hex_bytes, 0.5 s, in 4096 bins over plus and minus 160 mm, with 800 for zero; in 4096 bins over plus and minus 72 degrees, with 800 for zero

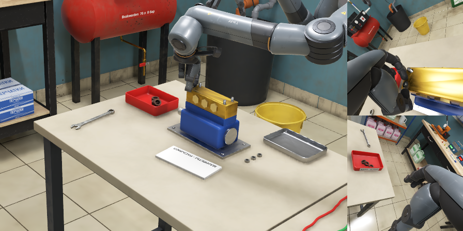R 208 524 1914, 0 100 0, -100 0 3, 96, tips 17 -13 122, 29 106 123, 6 107 125, -18 107 121. L 86 646 1559, 1 100 0, -12 1 -99, 8, tips 16 -28 107, 25 -62 109, 6 -44 68, -13 -40 61. Base. Camera 787, 2 43 90, 100 -5 0

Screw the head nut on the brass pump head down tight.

8008008008008008000008008008008008008008008008008008008008068228077FA7F94F6E7380D7F67FF8017F380080080184480180184C800800800
